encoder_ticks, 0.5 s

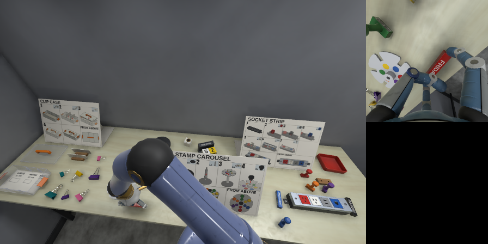R joints -63 48 7 105 -34 27 -84, 273 424 32, 17 1 -98, -98 -2 -17, 75, tips 0 29 101, 48 25 148, -48 25 148. Torso joints 592. Base. Camera 22 161 821, 72 8 -69, 12 -99 0
1337,2595,2130,3243,1664,2351,1094,75,0,29,101,48,25,148,-48,25,148,592,0,0,2048

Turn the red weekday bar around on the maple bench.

1340,2602,2130,3243,1660,2338,1092,60,0,28,101,40,24,148,-39,24,148,592,0,0,2048
